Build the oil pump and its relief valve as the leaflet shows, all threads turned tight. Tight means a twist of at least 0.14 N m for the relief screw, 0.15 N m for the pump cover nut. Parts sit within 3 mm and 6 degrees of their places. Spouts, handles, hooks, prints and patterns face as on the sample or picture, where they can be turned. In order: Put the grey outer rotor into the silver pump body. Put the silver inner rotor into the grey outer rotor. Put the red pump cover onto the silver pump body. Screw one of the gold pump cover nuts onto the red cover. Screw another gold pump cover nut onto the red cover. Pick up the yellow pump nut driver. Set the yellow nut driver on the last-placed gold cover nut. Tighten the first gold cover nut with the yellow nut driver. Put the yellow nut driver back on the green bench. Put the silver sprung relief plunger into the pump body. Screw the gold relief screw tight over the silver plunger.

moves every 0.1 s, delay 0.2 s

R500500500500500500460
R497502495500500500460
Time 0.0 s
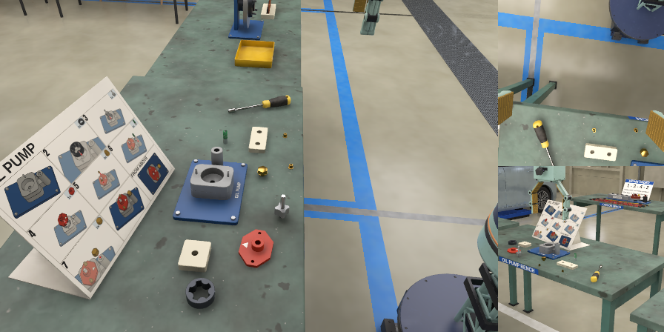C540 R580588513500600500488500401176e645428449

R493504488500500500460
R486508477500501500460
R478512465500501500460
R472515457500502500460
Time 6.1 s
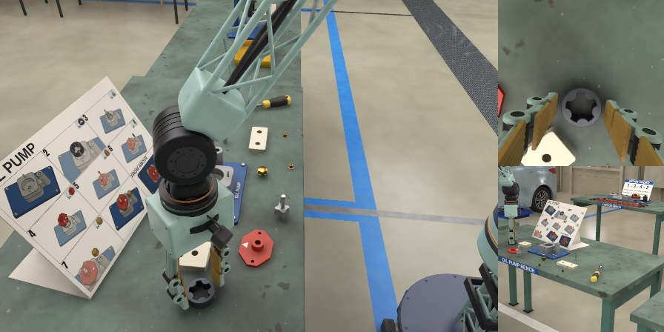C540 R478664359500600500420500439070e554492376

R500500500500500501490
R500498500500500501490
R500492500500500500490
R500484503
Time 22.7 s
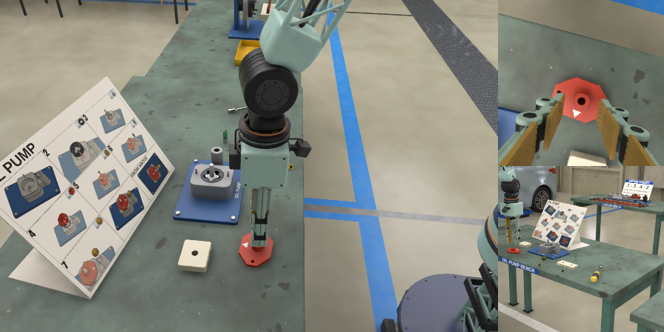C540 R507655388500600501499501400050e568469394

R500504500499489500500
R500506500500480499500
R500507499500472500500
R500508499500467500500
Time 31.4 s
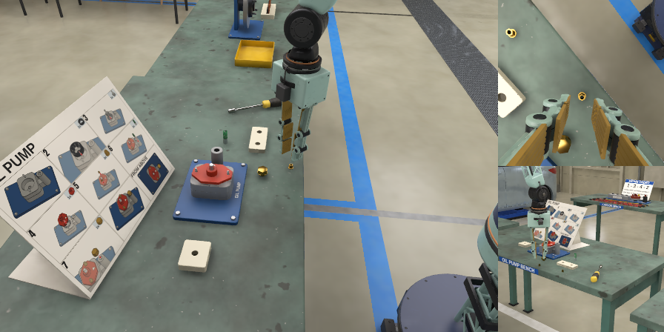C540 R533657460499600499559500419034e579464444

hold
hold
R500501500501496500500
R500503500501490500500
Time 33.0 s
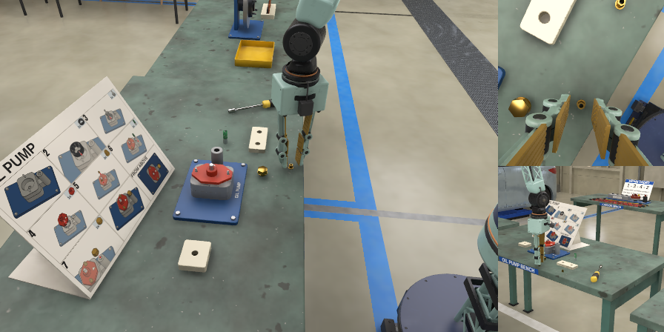C540 R533664461500600500596500527034e574470446

R500505500
hold
hold
hold
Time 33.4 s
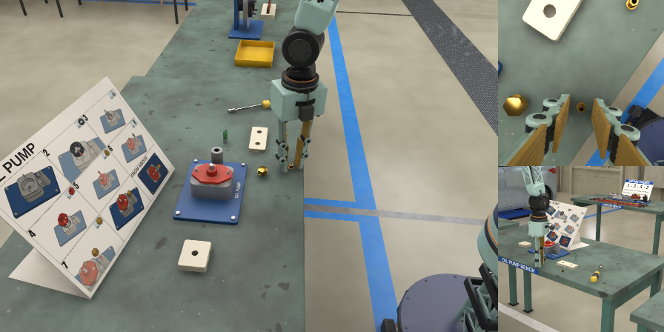C540 R533667461501600500595499531034e572472447

R500500500500500501466
hold
R500500500500500500500
R500500500
hold
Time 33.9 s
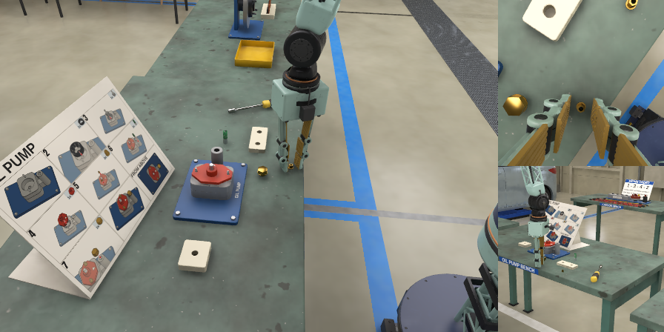C540 R533667461500600500595500531027e572472447

hold
R500499500
R499493499
R495486497
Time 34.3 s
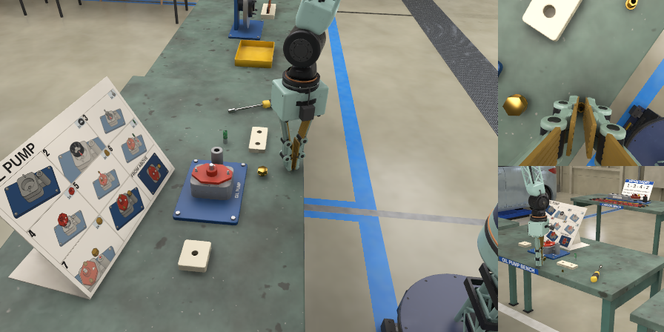C540 R533667461500600500595500531009e572472447

R485478491500499500500
R474475484500497499500
R464475478500494499500
R457477474500493500500
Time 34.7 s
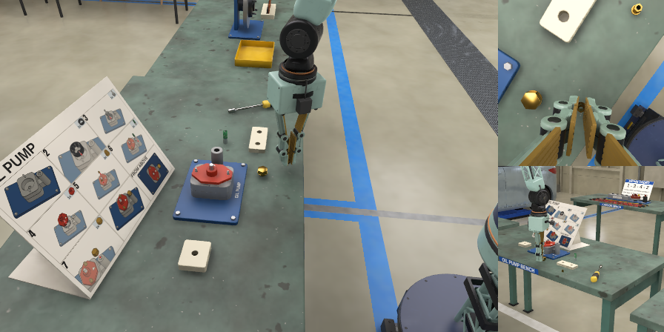C540 R530661459499600500595501532009e575468444

R454480472499492501500
R455482472499492501500
R455484473499493502500
R457487474499493502500
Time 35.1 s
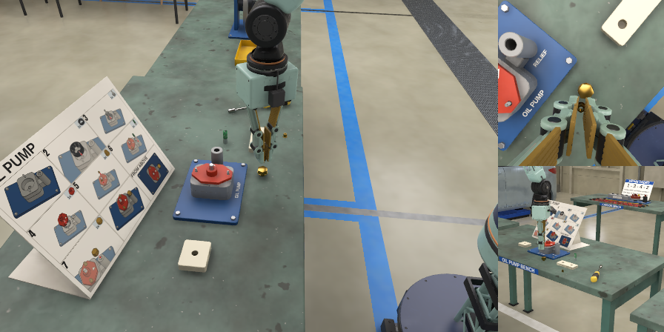C540 R510650447501600501590498543009e573467433

R464493478499495502500
R472499483499497502500
R484506491
R494510497
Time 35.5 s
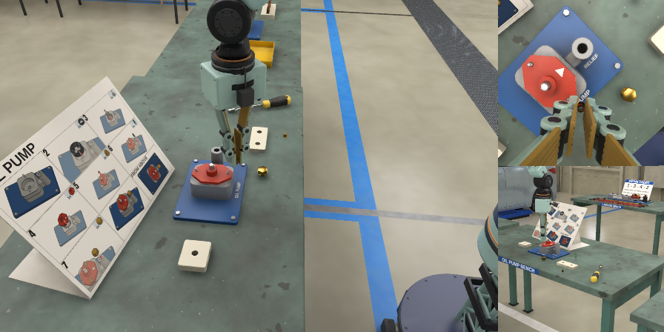C540 R493645437501600501586499550009e568470425

R499508500
hold
hold
hold
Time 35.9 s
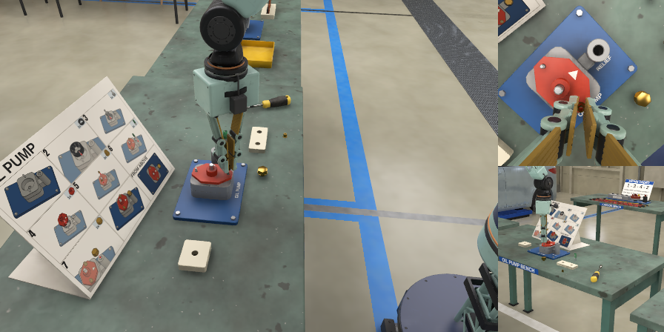C540 R490648435499600500586500551009e565473424

hold
R500502500
R500504500
R500505500
R501505500
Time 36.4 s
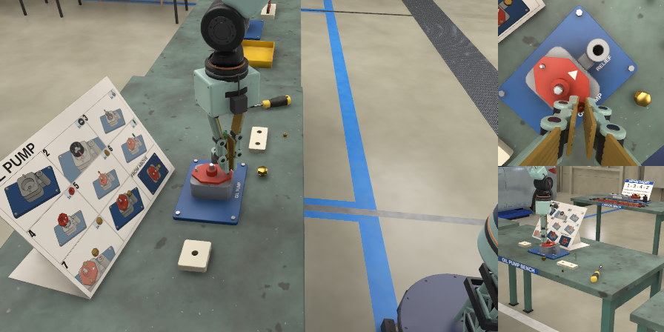C540 R490648435499600500586501551009e565473424

R501505500
R500505500
R501504500
R500500500500500500500
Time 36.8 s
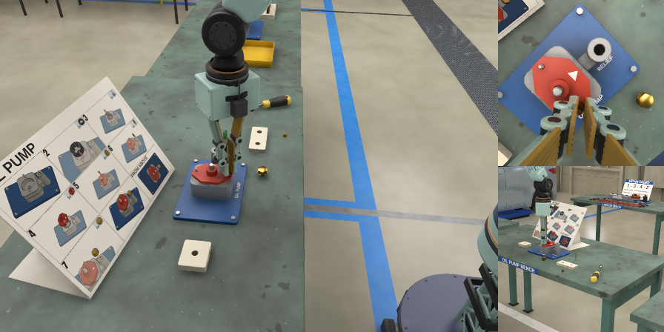C540 R490650435499600500586501551009e565474424

R500500500500500500500
hold
hold
hold
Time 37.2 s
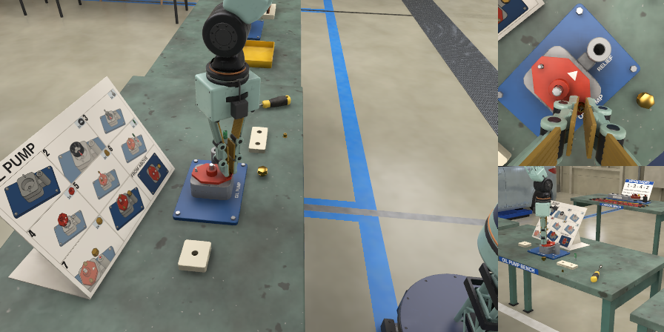C540 R490651435499600500586501551009e564475424

hold
R501500500500517499500
R501500500500535499500
R501500500500541500500
R501500500500541500500
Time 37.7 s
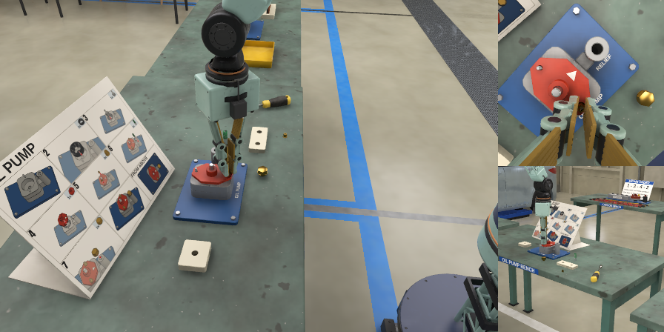C540 R490651435499600500588501548009e564475424

R501500500500540500500
R501500500499540500500
R501500500499540500500
R501500501500541499500
